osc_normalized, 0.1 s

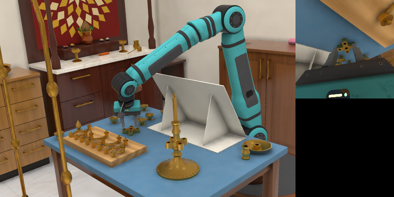R 660 -15 64, -12 -39 -91, 95 -31 0, 46. Base. Camera 1002 1486 642, -27 -92 -29, -95 30 -7

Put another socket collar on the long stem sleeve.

[-0.010, -0.025, -0.069, 0.000, 0.000, 0.000, 0.17, 0.000, 0.000, 0.000]
